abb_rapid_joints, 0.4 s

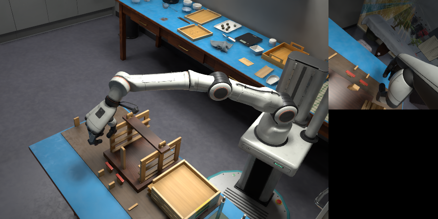R joints 46 63 31 -6 70 -61, 668 -563 210, -16 -7 -98, 97 -20 -15, 11, tips 24 44 155, 25 90 157, 9 62 106, -14 57 94, -30 55 85. Torso joints 580. Base. Camera 1330 203 1255, -63 -43 -65, -61 79 7
MoveAbsJ [46.2,62.6,31.3,-5.9,70.5,-60.7], vmax, fine, tool0;
g_MoveTo 10.7;
Set_thumb [24.1,43.6,154.6];
Set_index [24.6,89.5,156.8];
Set_middle [8.8,61.7,105.5];
Set_ring [-13.9,57.2,93.9];
Set_little [-30.4,55.4,85.0];
Set_torso [579.9];
Set_base [0.0,0.0,0.0];

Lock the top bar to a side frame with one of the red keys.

MoveAbsJ [46.1,62.2,33.0,-5.1,68.8,-60.5], vmax, fine, tool0;
g_MoveTo 11.0;
Set_thumb [24.0,43.5,154.6];
Set_index [24.1,89.8,156.7];
Set_middle [8.7,61.7,106.2];
Set_ring [-13.9,57.2,94.4];
Set_little [-30.1,55.4,85.5];
Set_base [0.1,0.3,0.0];
